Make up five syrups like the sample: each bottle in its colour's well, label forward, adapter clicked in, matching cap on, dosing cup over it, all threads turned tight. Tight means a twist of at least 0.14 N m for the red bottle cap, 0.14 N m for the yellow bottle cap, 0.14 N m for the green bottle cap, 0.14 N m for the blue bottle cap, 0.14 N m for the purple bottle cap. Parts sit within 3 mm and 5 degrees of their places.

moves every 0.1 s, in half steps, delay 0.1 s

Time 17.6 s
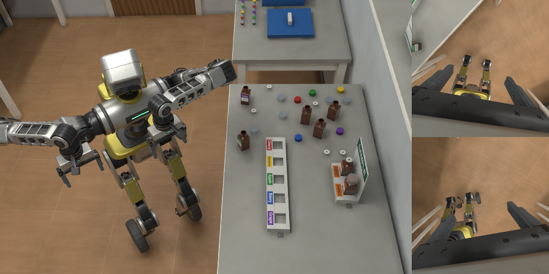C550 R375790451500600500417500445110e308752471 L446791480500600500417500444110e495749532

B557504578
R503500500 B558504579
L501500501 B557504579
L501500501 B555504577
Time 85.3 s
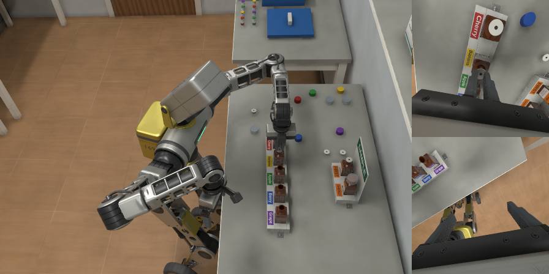C550 R482790417500600500463500407110e415752396 L546839514500600500600500497013e545790587

hold
L501504499
L501510499
L500514500
L500516500
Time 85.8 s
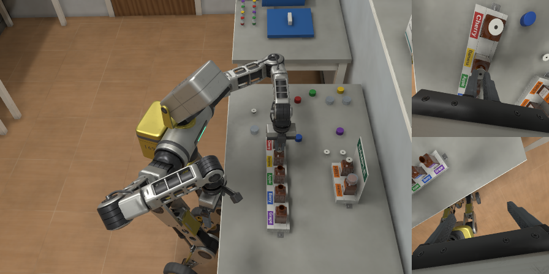C550 R482790417500600500463500407110e416752396 L546840514500600500600499497013e546791586

L499520501
L499526501
L499530501
hold
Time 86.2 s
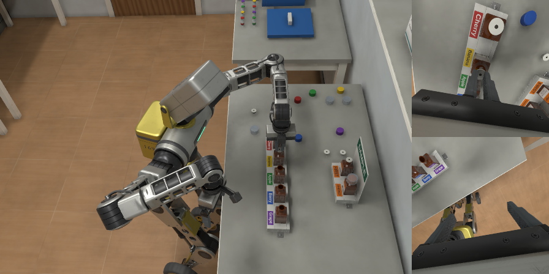C550 R482790418500600500463500407110e415752396 L546840514501600499600498497013e545791587

hold
L496502507503502503500
L489482520500506503500
L469478554496518501500
L447490588492532500531
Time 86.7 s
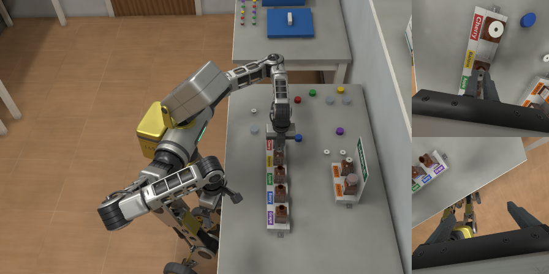C550 R483790417500600500462500407110e415752396 L545839516500600500600500495013e545791588

L437508604489542503500
L439518605487550504500
L446524609487556507500
L453524614487558507500
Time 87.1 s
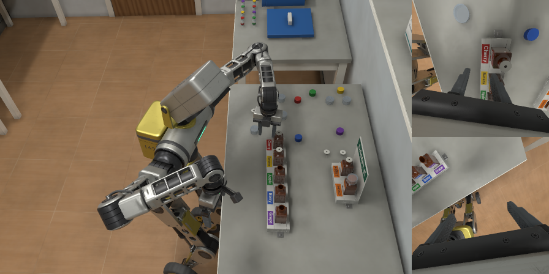C550 R483790417500600500463500407110e415752396 L534840536498600492594499467044e528793612

L463524618489560509500
Re500500500 L474524620490562510500e352498554
L487524622490560513500e380502531
L496524622490558513500
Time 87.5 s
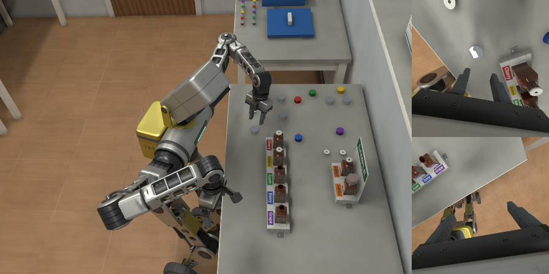C550 R482790417500600500463500407110e415752396 L525846564485598486567500426044e489793631

L501530622493552510500
L504536616496544510500
L504542588499532507500
L503542554501520504500
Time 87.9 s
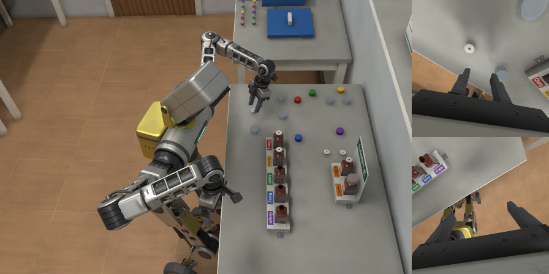C550 R482790417500600500463500407110e415752396 L525852589473596488538499407044e478791632

L503528525503510503500
L502510510501504501500
L501502501
hold
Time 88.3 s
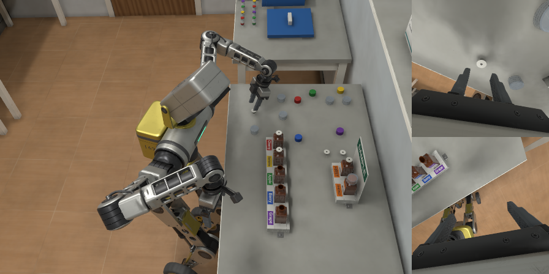C550 R482790417500600500463500407110e416752396 L525857594471595490531500405044e479791632

hold
hold
hold
L500518500e501510501
L500536500e504508501
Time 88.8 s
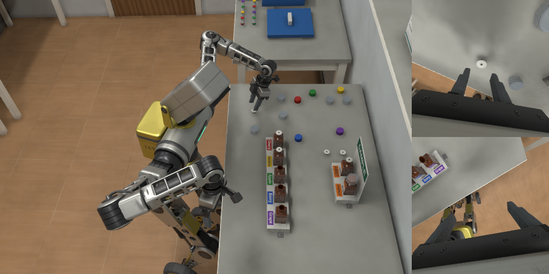C550 R482790417500600500463500407110e416752396 L525858594471595490531500405044e479792632

L500542500
L500536500
L500520500
hold
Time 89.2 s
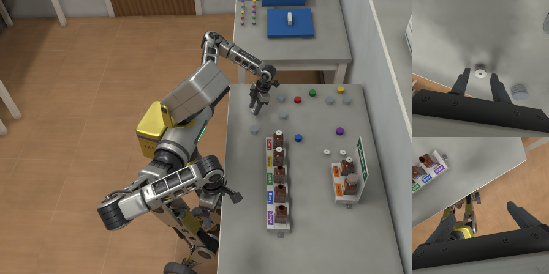C550 R482790417500600500463500407110e415752396 L525866594471595490531500405044e481792632

L500500500
L500500500500500500460
L500500500500500500460
L500500500500500500461
hold
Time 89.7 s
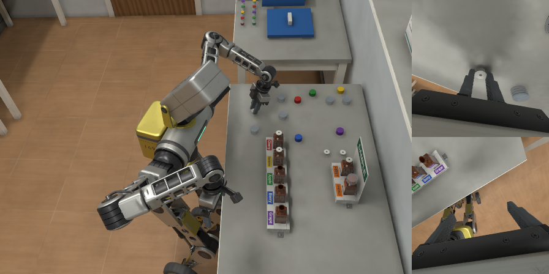C550 R482790417500600500463500407110e415752396 L525866594471595490531500405023e481792632

hold
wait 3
L500478489
L501456473
L501448439
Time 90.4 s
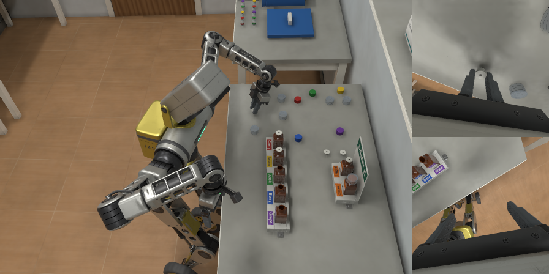C550 R482790418500600500463500407110e415752396 L525863592471595490531500405023e481792632

L499452407
L499458390
L499462387
L500464385
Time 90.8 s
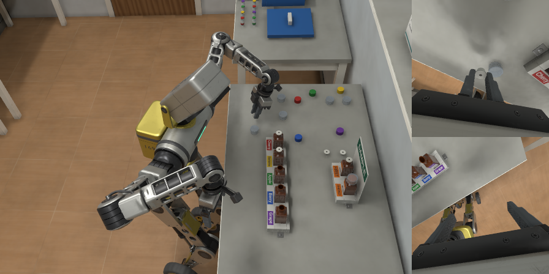C550 R482790417500600500463500407110e415752396 L525852569471595491531500405023e496793630

L504466384
L512466385
L516466387
Re500502500 L523466388e609492420
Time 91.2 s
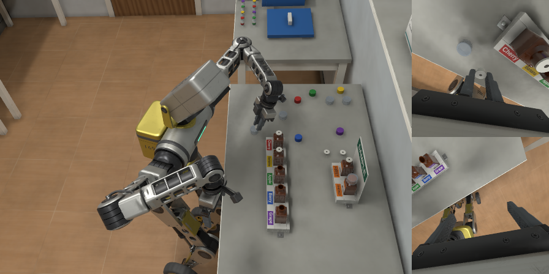C550 R482790417500600500463500407110e416752396 L527845548471595491531500405023e514794622

L530466389e598482411
L538464392e587480403
L543466393e575486397
L547466395e563484396
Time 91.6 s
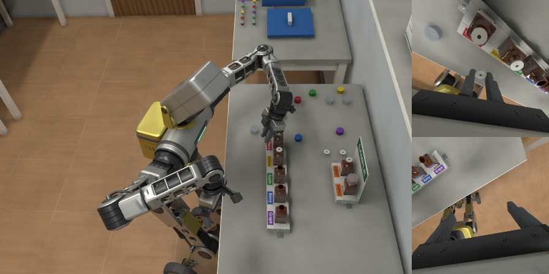C550 R482790417500600500463500407110e416752396 L535837521470595491531501405023e540790597

L550470395
L551476396
L548486402
L537508427
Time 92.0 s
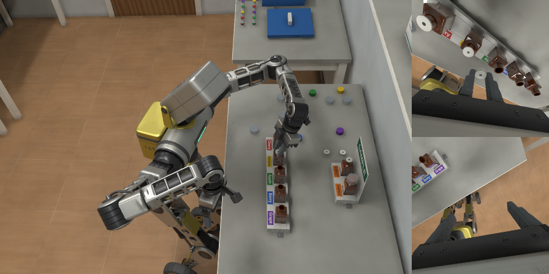C550 R482790417500600500463500407110e416752396 L545831499470595491531501405023e549787575

L524524456
L511522483
hold
L501502501
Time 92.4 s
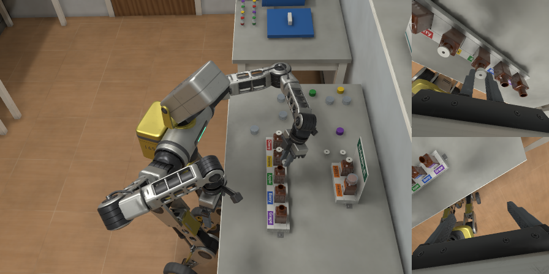C550 R482790417500600500463500407110e416752396 L548835493471595490531500405023e550789569

hold
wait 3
L497502500
L494504497
L491504497
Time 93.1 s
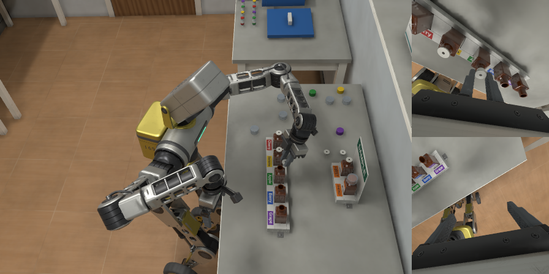C550 R482790417500600500463500407110e416752396 L548835493471595490531500405023e550789569

L491504497
L491506497
L490506496
L490506496
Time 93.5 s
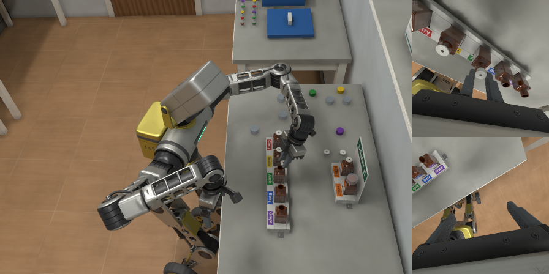C550 R482790417500600500463500407110e416752396 L546836493471595490531500405023e550790569

L491506497
L491506497
L491506497
L494508497
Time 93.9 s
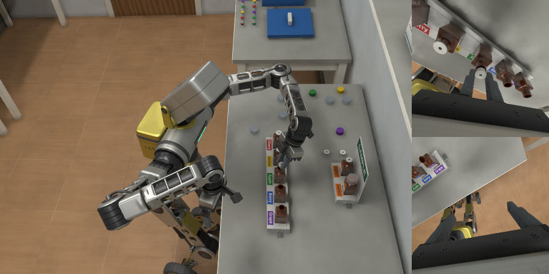C550 R482790417500600500463500407110e416752396 L544837492471595490531500405023e550790569

L499510499
L500510500
L500510500
L500510500
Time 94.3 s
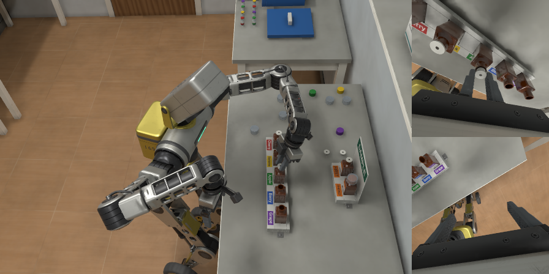C550 R482790417500600500463500407110e416752396 L544839492471595490531500405023e550791569

hold
hold
hold
L500500500500500500511
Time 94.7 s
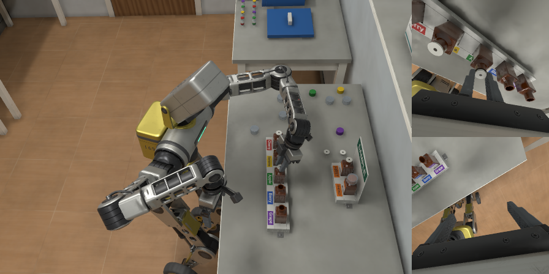C550 R482790417500600500463500407110e416752396 L544840492471595490531500405023e550792569

hold
hold
hold
L501496501503500491500
L504488501508500474500
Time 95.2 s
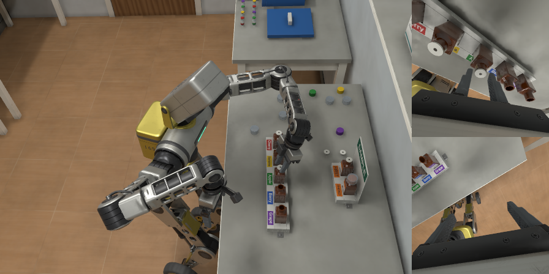C550 R482790417500600500463500407110e416752396 L544840492471595490531500405034e550791568

L504488501512500465500
L503496500514500460500
L501502499511500469479
L500500500504500484500
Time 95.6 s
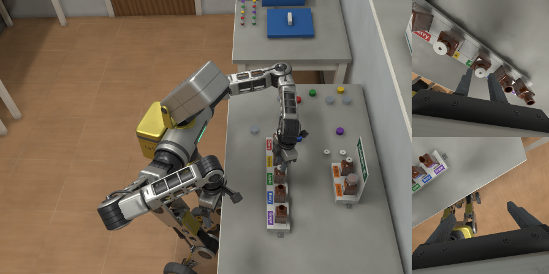C550 R482790417500600500463500407110e416752396 L544839492496600499531500405032e550785564

hold
L501500501
L500504500
L500510500
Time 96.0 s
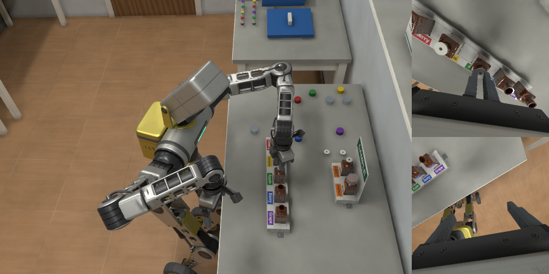C550 R482790417500600500463500407110e416752396 L545839492500600500531500405013e550785564

L500516500
L500518500e500498497
L500520500e500500497
L500526500e501510499
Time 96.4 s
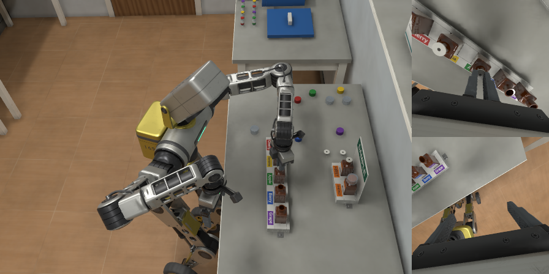C550 R482790418500600500463500407110e416752396 L545840492500600499531499405013e550785564

L500528500
L500528500501500501500
hold
hold
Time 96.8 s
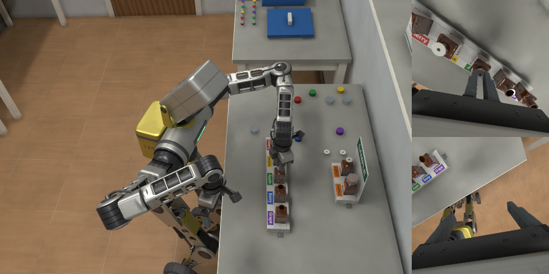C550 R482790418500600500463500407110e416752396 L545840492501600499531499405013e550784564

hold
L504506504
L513488510
L547488529
L575500549500500500531
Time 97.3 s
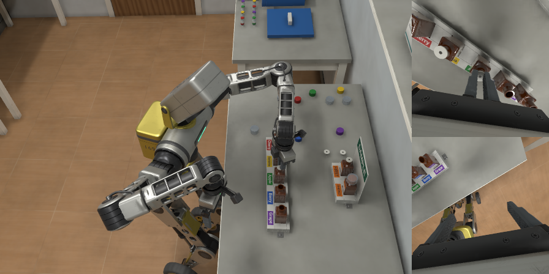C550 R483790417500600500462500407110e415752396 L547839493500600500531500405013e550784565

L593520560
L594532561
L594536561
L593536560
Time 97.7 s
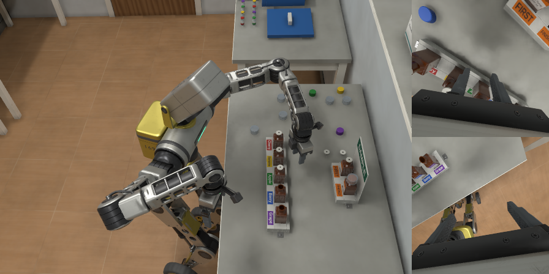C550 R482790417500600500463500407110e416752396 L569845508500600500531500405044e549788577

L591538558
L591538558
L591536558
L585534556
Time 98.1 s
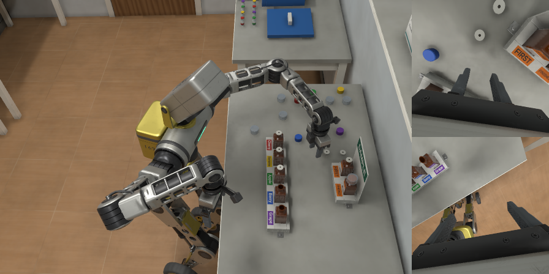C550 R482790417500600500463500407110e416752396 L589853520499600500531500405044e548793580

L568528545
L548520531
L526510514
hold
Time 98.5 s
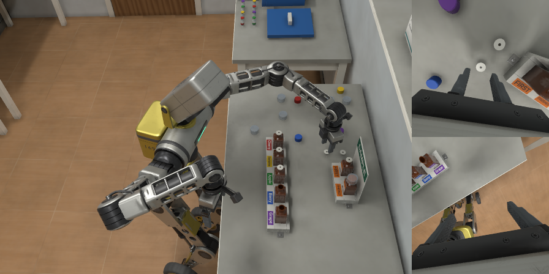C550 R482790417500600500463500407110e415752396 L600857528500600500531500405044e549795578

hold
hold
hold
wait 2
L500518500
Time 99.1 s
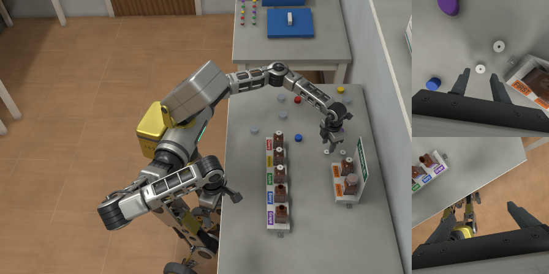C550 R482790417500600500463500407110e416752396 L600857528500600500531500405044e549795578

L500536500
L500544500
L500536500
L499522499
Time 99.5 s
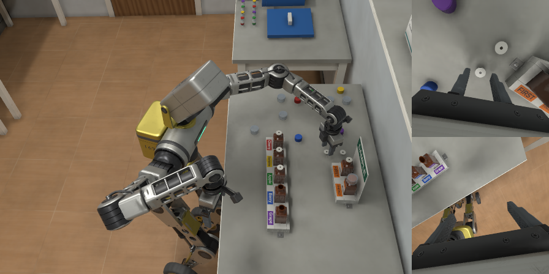C550 R482790417500600500463500407110e416752396 L600863528500600500531500405044e549798577

hold
L500500500
L500500500499498499460
L500500500499498499460
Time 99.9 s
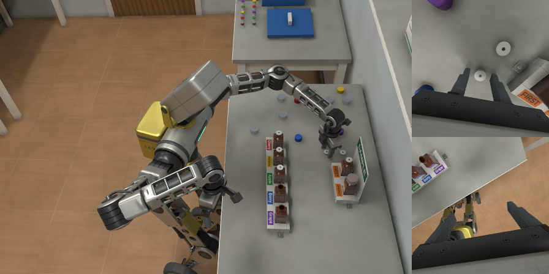C550 R482790417500600500463500407110e416752396 L600866527500600500531500405044e549799577

L500500500500500500464
hold
L500500500
hold
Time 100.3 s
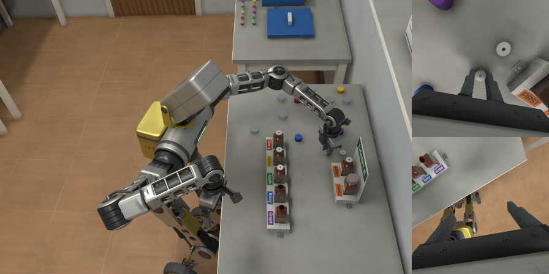C550 R482790417500600500463500407110e416752396 L600866527500600500532500405023e549799577

hold
L493478493e500482503
L481454482
L461444459
L439448437
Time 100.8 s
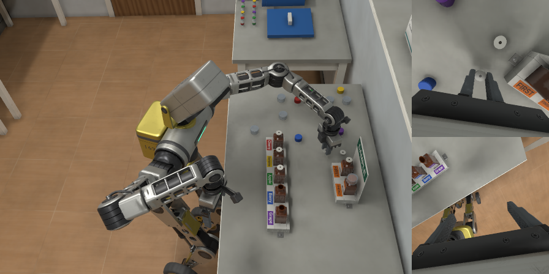C550 R482790417500600500463500407110e416752396 L595858523501600500532500405023e549795578

L427452423
L424458420
L423460419
L421462420
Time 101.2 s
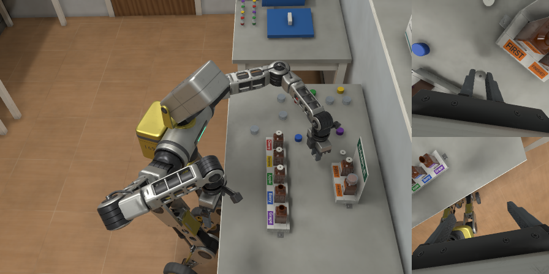C550 R482790417500600500463500407110e416752396 L581850509501600500532500405023e549791574

L421462420
L423462419
L423462419e502474438
L424462420e499474432
